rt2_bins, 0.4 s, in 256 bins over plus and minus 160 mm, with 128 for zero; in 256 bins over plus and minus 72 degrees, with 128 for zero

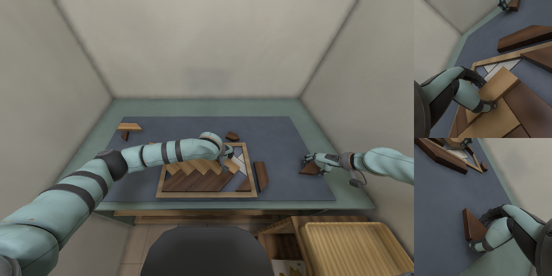R 398 -451 33, 0 0 -100, 81 59 0, 42, tips 13 11 105, 20 65 105, 6 66 106. L 431 -81 42, -4 1 -100, -71 70 3, 39, tips 13 -13 104, 20 -65 105, 6 -65 105. Base. Head 0 45. Camera 125 -2 570, 63 0 -77, 0 -100 0

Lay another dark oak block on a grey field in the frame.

0 128 128 128 128 128 128 177 129 142 125 127 123 127 128 123 126 130 126 124 139 139 129 179 128 128 128 128 128 128 128 128 128 128 128 128 128 128
